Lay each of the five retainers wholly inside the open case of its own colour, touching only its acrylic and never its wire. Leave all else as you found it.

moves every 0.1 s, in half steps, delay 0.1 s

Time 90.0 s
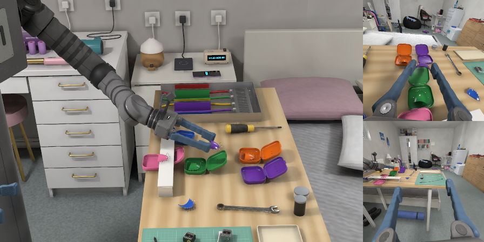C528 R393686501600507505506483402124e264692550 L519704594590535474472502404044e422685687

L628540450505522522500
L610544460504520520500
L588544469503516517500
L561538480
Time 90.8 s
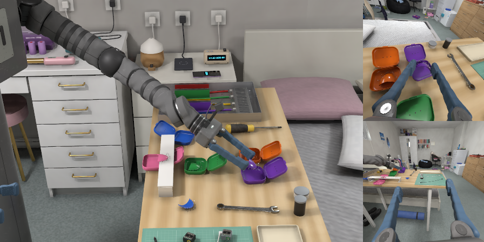C528 R393686501600507505506483402124e264692550 L545714584580548464459500409044e436664666

L502502501
hold
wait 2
L503514499
L507526499500502500500
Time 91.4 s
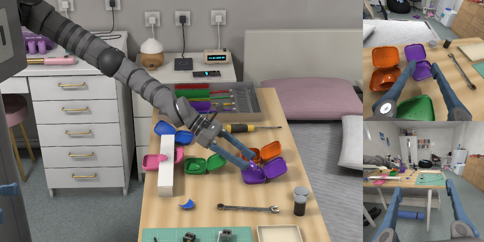C528 R393686501600507505506483402124e264692550 L545715584580549464459500409044e435664665

L508532497
L508528497
L505522498
L503514499
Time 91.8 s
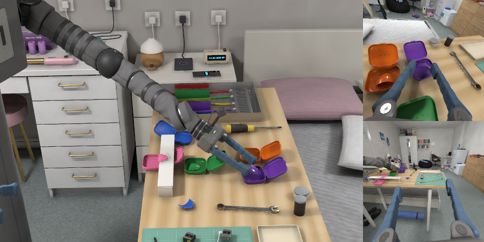C528 R393686501600507505506483402124e264692550 L546720584579548463458500409044e434663660

L502508501
hold
hold
hold
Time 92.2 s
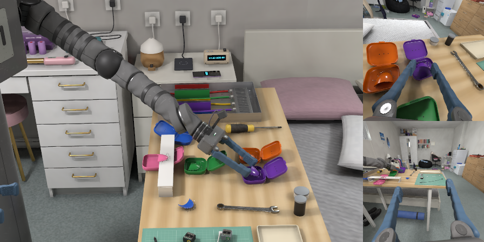C528 R393686501600507505506483402124e264692550 L547721584579548463458500409044e434663659

L500502500500500500510
L500502500500500500504
hold
L500500500
hold
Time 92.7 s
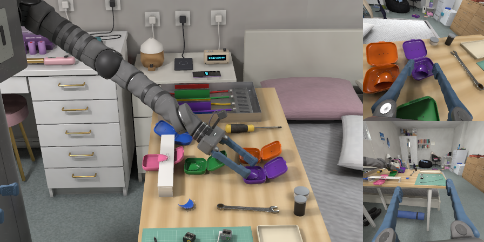C528 R393686501600507505506483402124e264692550 L547721584579548463458500409048e434663659

hold
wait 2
L490484493
L476468484500502500500
L449460467502508501500
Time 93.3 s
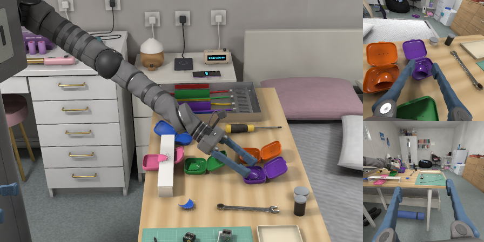C528 R393686501600507505506483402124e264692550 L545719583579549463458500409048e434663661

L426462451503516504500
L404474436505524504500
L393484431505528507500
L390494429505528507500
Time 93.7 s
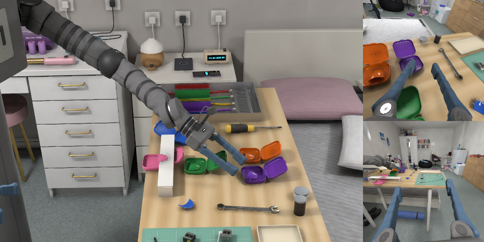C528 R393686501600507505506483402124e264692550 L533714575574551456449501414048e435667669

L388500428505528507500
L388508428505530507500
L389510427505530509500
L389512427505530509500
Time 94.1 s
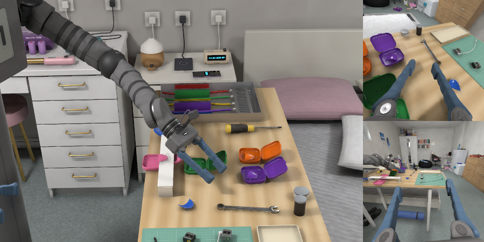C528 R393686501600507505506483402124e264692550 L516715564565555447437501423048e434668671

L392514430505528509500
L403516438504524506500
L420514449503520504500
L442512463503514504500
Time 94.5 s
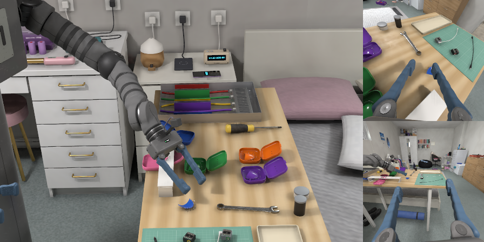C528 R393686501600507505506483402124e264692550 L501716555557558441428500431048e434669670

L461508475
L479506488
hold
hold
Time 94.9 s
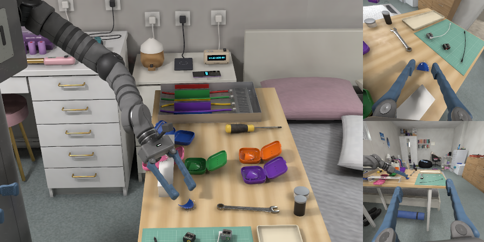C528 R393686501600507505506483402124e264692550 L495718551553559439425500434048e433669669

hold
hold
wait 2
L501516498500502500500
L504530497
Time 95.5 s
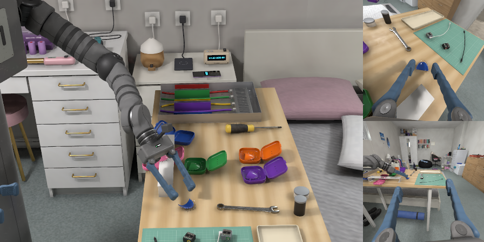C528 R393686501600507505506483402124e264692550 L495718551553559439424500435048e433669668

L504538495
L505532494498502499500
L505522494
L505514494
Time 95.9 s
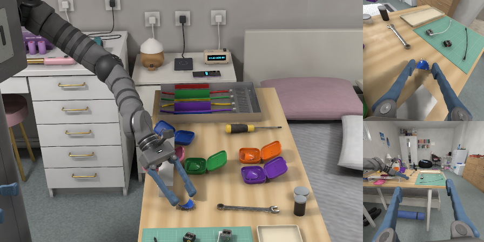C528 R393686501600507505506483402124e264692550 L496723550552559438424500435048e432670667

L504508495
hold
hold
hold
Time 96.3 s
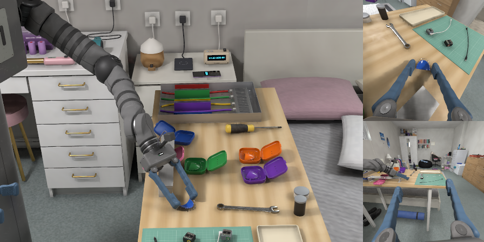C528 R393686501600507505506483402124e264692550 L496724549552558438423500436048e431670666

hold
hold
hold
L500500500500500500493
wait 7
L498478508
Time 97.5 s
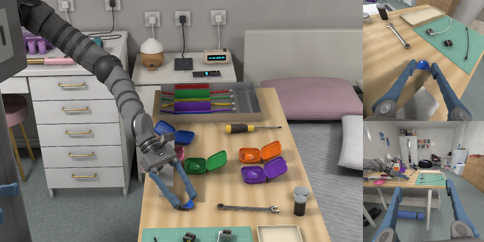C528 R393686501600507505506483402124e264692550 L496724549552558438423500436044e431670666

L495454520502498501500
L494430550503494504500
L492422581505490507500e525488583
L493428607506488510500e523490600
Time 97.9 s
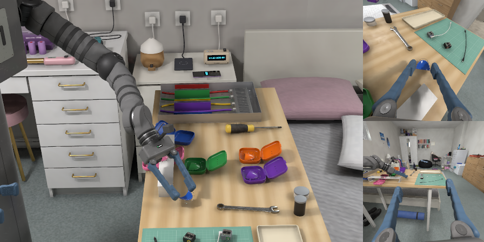C528 R393687501600507505506483402124e264692550 L496718553553559439425500434044e433669669

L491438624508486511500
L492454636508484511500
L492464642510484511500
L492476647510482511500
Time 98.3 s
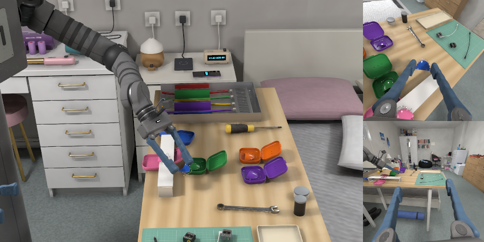C528 R393686501600507505506483402124e264692550 L494707575554565446431498428043e437667690

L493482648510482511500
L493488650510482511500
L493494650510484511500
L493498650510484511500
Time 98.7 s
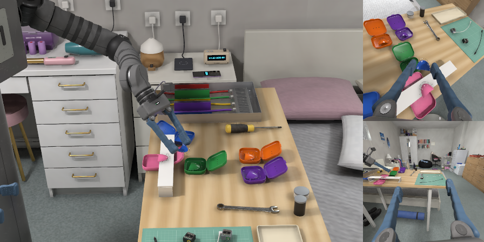C528 R393686501600507505506483402124e264692550 L493705597555570455438498422043e436664708

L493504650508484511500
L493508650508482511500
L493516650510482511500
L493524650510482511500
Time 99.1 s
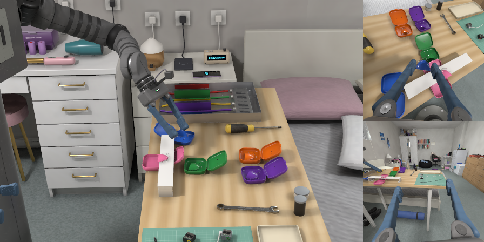C528 R393686501600507505506483402124e264692550 L492705618555574462444498417043e433661721

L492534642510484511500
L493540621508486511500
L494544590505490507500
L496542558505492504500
